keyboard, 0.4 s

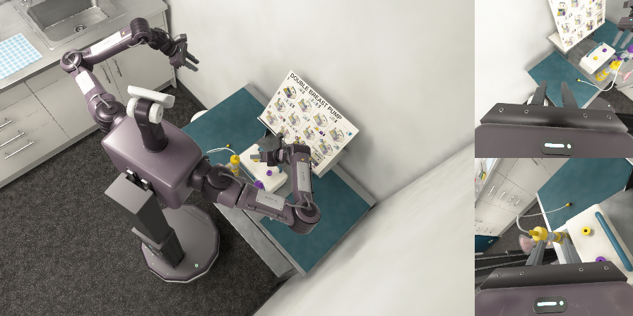R 181 1307 650, -60 73 31, 79 50 35, 39. L -107 1097 987, 69 72 5, -6 12 -99, 29. Base. Camera 1553, 6 90 44, 100 -7 0

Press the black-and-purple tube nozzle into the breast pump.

R> d25 f1 w3 k13 e14 l4
